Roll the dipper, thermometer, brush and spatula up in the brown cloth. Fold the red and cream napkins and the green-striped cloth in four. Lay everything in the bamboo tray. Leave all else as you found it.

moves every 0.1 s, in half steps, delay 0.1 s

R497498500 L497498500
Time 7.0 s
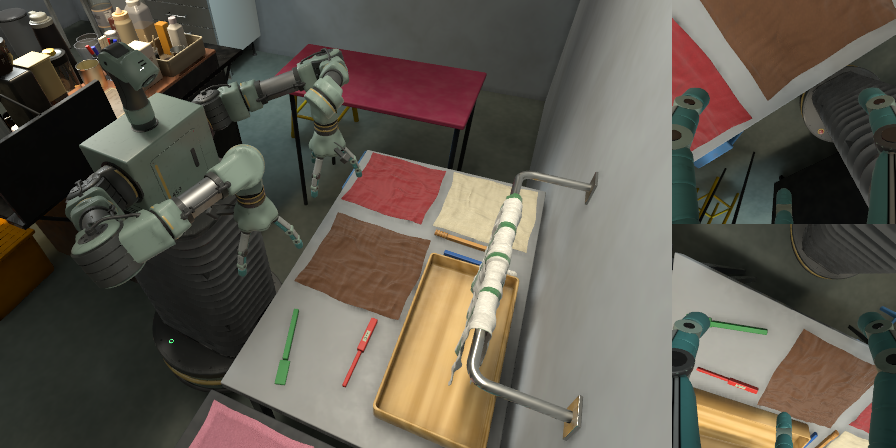C546 R461685418500600500548500588142t500418647i571541647m429541647e407633373 L498692486500600500452500412142t500582647i571459647m429459647e499648555

B503501501
B512504503
B524508506
B536513508
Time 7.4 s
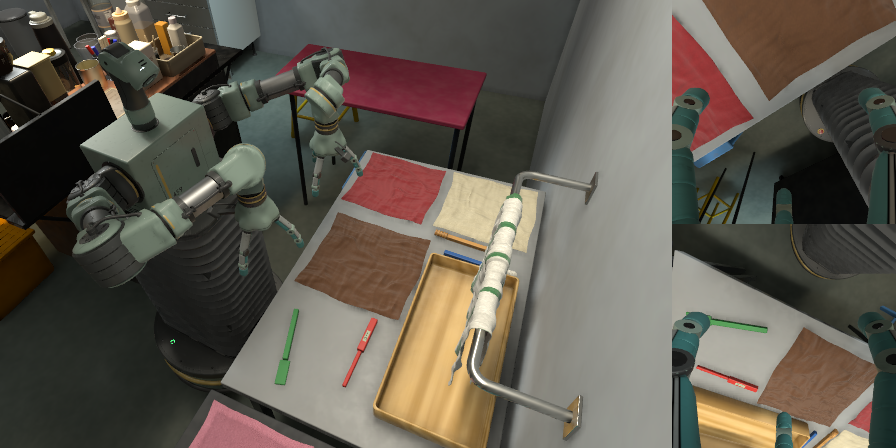C546 R462685418501600500548500588142t500418647i571541647m429541647e409633373 L500691487500600500452500412142t500582647i571459647m429459647e501648555

B544516510
B549518512
B551518513
B549518512
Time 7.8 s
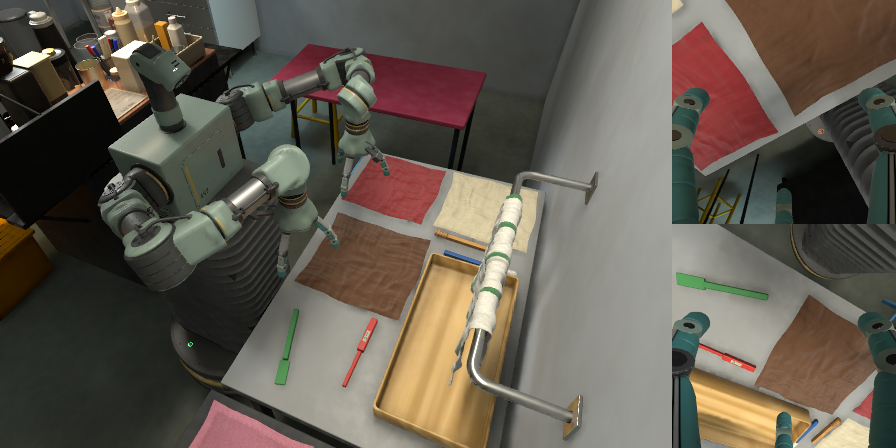C546 R485686418499600500545500589142t500418647i571541647m429541647e430633371 L520692487499600500455500411142t500582647i571459647m429459647e516648555

B543516510
B534512508
B523508506
B511504503
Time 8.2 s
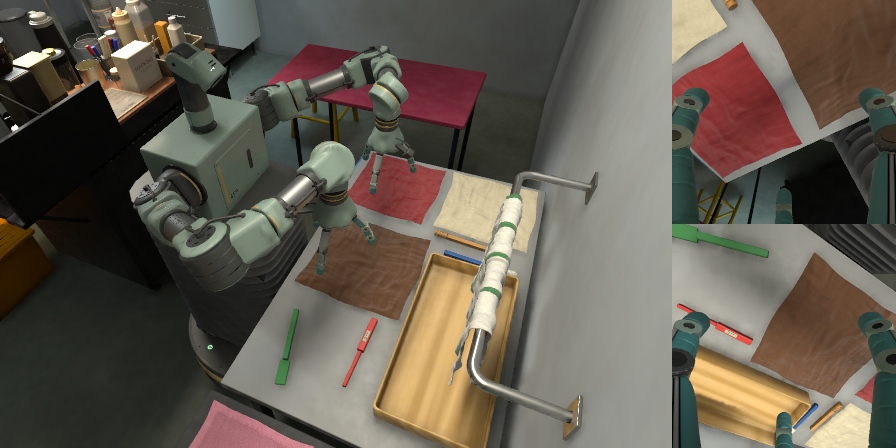C546 R504686419499600500543500590142t500418647i571541647m429541647e452633370 L538692489499600500457500410142t500582647i571459647m429459647e533648557

hold
hold
hold
hold
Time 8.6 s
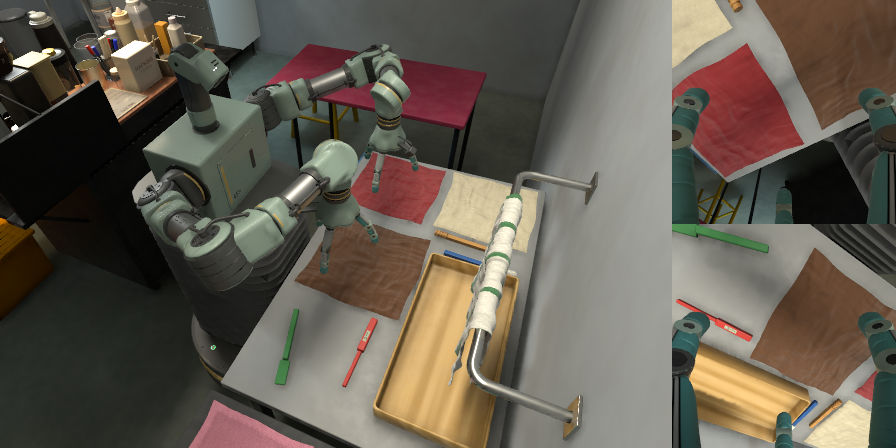C546 R504685419500600500542500591142t500418647i571541647m429541647e455633369 L538691489500600500457500409142t500582647i571459647m429459647e535648557

hold
hold
hold
hold
